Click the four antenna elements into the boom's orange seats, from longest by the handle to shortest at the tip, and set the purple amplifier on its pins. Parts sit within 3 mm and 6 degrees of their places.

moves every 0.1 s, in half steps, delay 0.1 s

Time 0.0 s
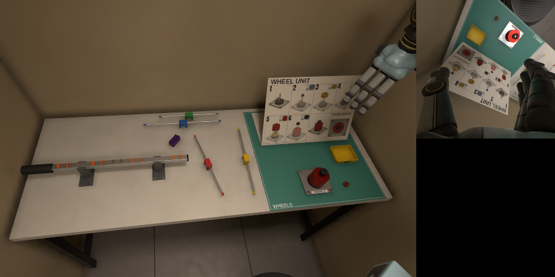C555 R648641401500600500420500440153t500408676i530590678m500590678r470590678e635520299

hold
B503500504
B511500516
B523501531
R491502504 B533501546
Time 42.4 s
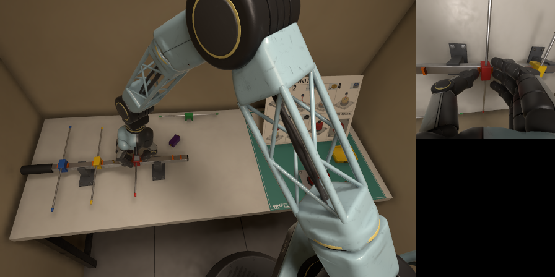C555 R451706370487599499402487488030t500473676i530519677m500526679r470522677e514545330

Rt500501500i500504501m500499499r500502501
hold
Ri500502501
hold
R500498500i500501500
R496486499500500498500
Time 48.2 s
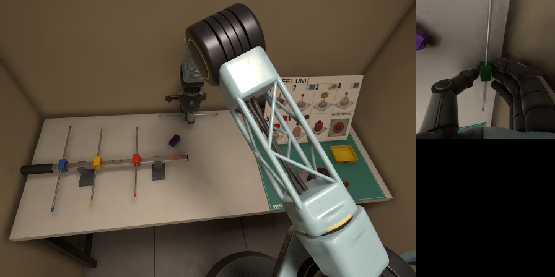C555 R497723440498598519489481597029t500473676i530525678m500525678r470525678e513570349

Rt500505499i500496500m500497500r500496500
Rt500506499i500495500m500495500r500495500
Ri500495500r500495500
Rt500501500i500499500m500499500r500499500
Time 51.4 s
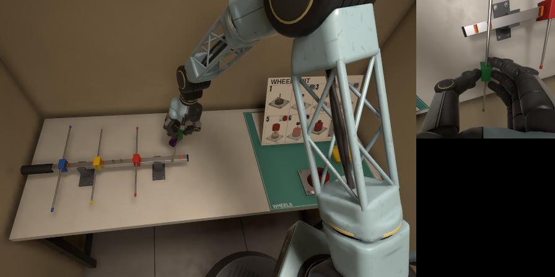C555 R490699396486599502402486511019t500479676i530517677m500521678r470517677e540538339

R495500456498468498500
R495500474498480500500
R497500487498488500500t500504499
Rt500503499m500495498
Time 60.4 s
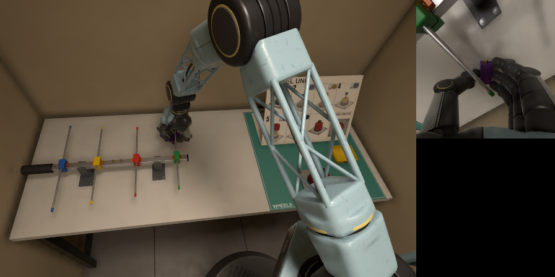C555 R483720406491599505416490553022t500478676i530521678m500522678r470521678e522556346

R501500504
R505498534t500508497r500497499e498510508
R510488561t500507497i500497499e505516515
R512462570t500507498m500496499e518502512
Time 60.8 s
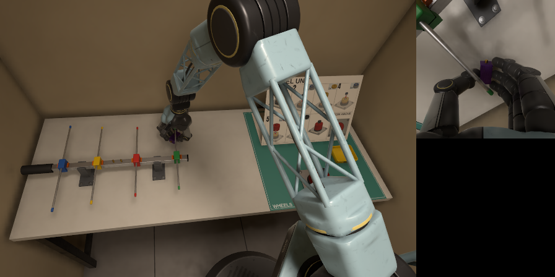C555 R484720408491599505416490553022t500477676i530521678m500522678r470521678e522557346

R513434558e525480499
R507408526m500495499
R496400491
R472418457500508498500
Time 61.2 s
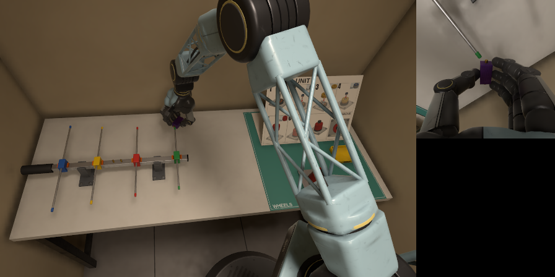C555 R486708420491599505416490553022t500477676i530521678m500522678r470521678e526554346

R446444436500516498500
R426474422500530498500t500506498m500496499r500498500
R423492417498542498500
R421500416498548500500
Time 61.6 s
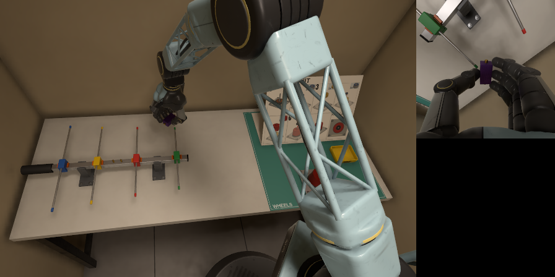C555 R476695408492599507423490563022t500477676i530521678m500522678r470521678e520543333

R419502418500548500500i500498500
R421502418500548498500t500505498
R421502418498548498500
R421502418498548498500r500498499
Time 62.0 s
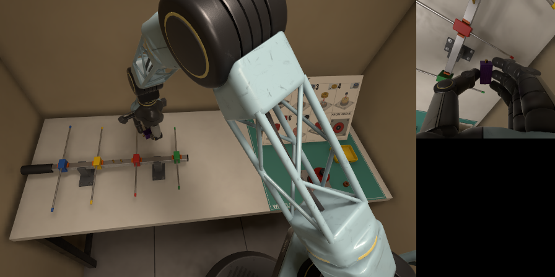C555 R460695391495600508449490586022t500477676i530521678m500522678r470521678e505543317

R424504423500546498500t500504499m500497499
R440510437500536500500
R458516457500526500500t500505499
R478514479500516500500t500505498i500498499m500496499
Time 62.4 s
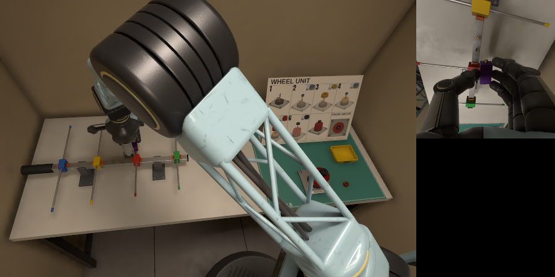C555 R444696375498600509479491597023t500477676i530521678m500522678r470521678e492546301

R488508489500508500500
R495502495m500497499r500499500
hold
Rt500506498m500496498r500498499
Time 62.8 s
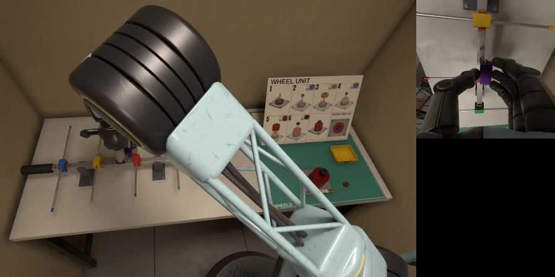C555 R441698371499600509487491599022t500477676i530521678m500522678r470521678e488548298

Rt500507498i500497499m500495498r500497499
hold
Rt500508498r500497499
R500498500500502500500t500508497i500496499
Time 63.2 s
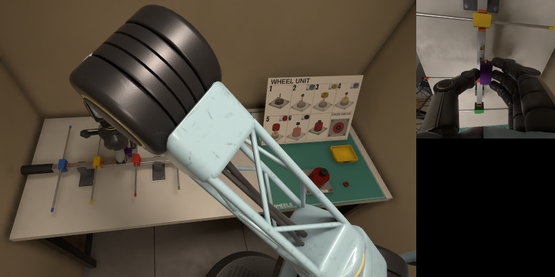C555 R441698372499600509487491599022t500477676i530521678m500522678r470521678e488548298

hold
hold
R484502490502500500500
R467506483504498501500
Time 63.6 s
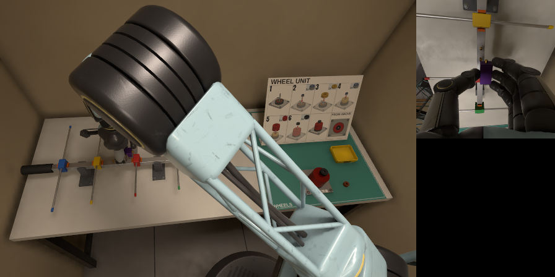C555 R441698371499600509488491599022t500477676i530521678m500522678r470521678e488548298

R459512479506498501500
R466516485506500501500
R481520492
R493524496
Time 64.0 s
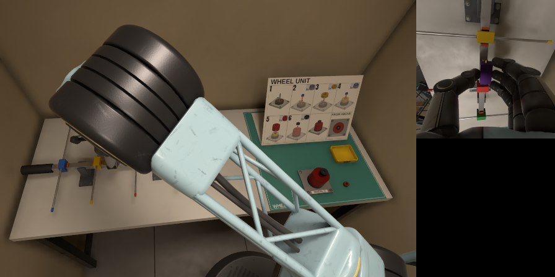C555 R433701368499599513488487598022t500477676i530521678m500522678r470521678e484551294

R500528498
R502528500t500506498i500497499m500496499
R500518500t500502500i500499500m500499500r500499500
Rt500499500i500501500m500501500r500501500
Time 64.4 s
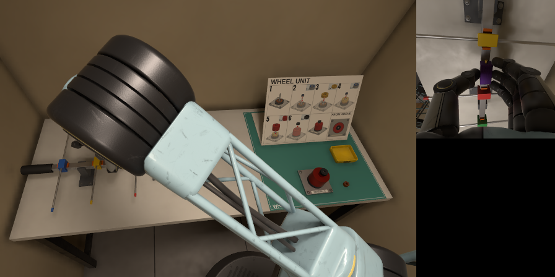C555 R433706368499599513488487598022t500477675i530521678m500522678r470521678e482554295

hold
Rt500499500i500501500m500501500r500501500
Rt500499500i500501500m500501500r500501500
Rt500497500i500503500m500503500r500503500
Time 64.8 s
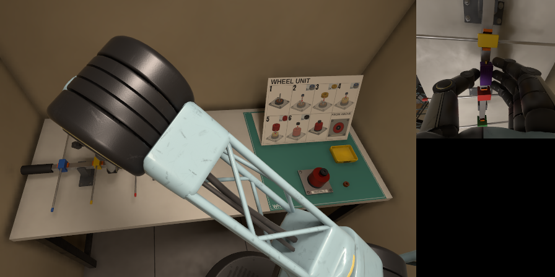C555 R433707368498599513488487598025t500476676i530522678m500524678r470523678e481555295

Rt500496500i500504500m500503500r500504500
hold
Rm500501500
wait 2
R500472500t500497500i500503500m500502500r500503500
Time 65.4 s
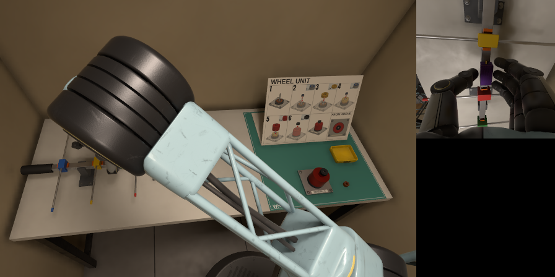C555 R433707368498599513488487598032t500472676i530526678m500527678r470526678e481555295

R502446500t500498500i500502500m500501500r500501500
R505424497t500495500i500505500m500504500r500505500
R512418492t500499500i500501500m500501500r500501500
R524418484t500496500i500504500m500504500r500504500
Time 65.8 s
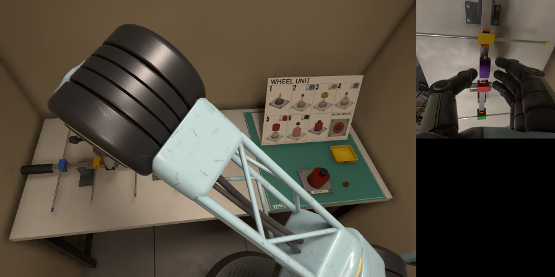C555 R433697367498599513488487598036t500470676i530529678m500528678r470528678e485549292

R541424472t500499500i500501500m500501500r500501500
R551432461t500495500i500504500m500504500r500504500e548438457
R555438460t500499500i500501500m500501500r500501500e548442457
R546454467t500496500i500504500m500504500r500504500
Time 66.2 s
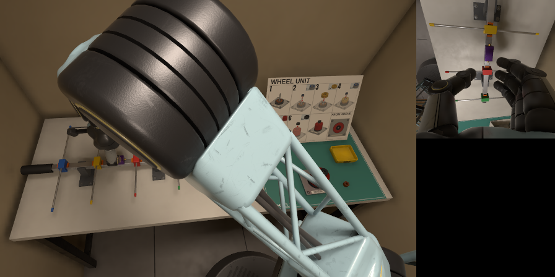C555 R441681362498599513488487598041t500467676i530531678m500531678r470531678e495535285

R533468478t500494500i500506500m500507500r500506500
R519482486t500490500i500509500m500510500r500510500
R510490492t500488500i500511500m500511500r500511500
R505496497t500487500i500512500m500511500r500512500
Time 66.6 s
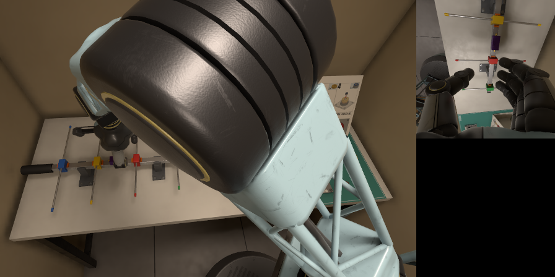C555 R448673356498599513488487598054t500461676i530537678m500538678r470537678e502528280

Rt500487500i500512500m500512500r500512500
hold
hold
hold
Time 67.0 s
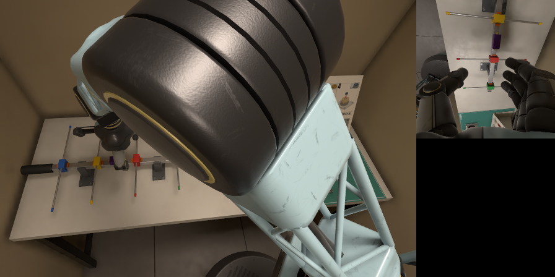C555 R449673356498599513488487598080t500448676i530551678m500551678r470551678e503527279

hold
Ri500501500
hold
hold
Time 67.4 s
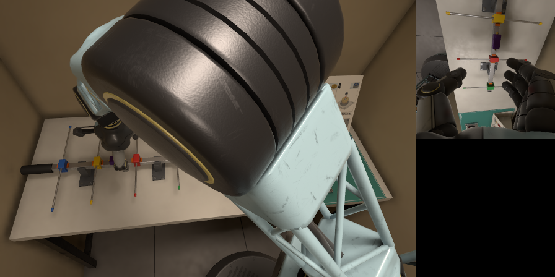C555 R449673356498599513488487598084t500445676i530552678m500553678r470552678e503527279

hold
hold
hold
hold
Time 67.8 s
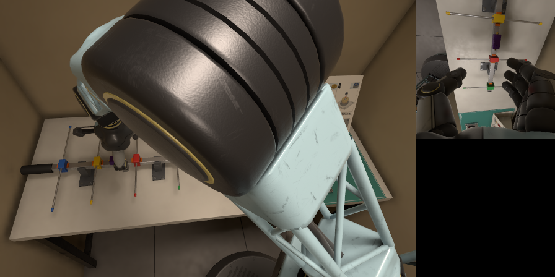C555 R449673356498599513488487598084t500445676i530553678m500553678r470552678e503527279

done
